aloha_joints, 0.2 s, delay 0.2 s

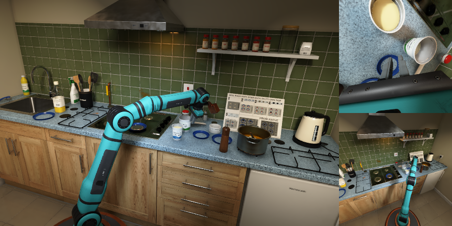R joints 23 17 71 21 90 4, 807 -225 130, 15 32 -94, 41 84 35, 16. Base. Camera -440 -897 720, 77 53 -36, 58 -81 3
[0.394, 0.304, 1.239, 0.361, 1.579, 0.065, 0.15, 0.000, 0.000, 0.000]

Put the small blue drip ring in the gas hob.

[0.472, 0.472, 1.061, 0.352, 1.648, -0.092, 0.15, 0.000, 0.000, 0.000]
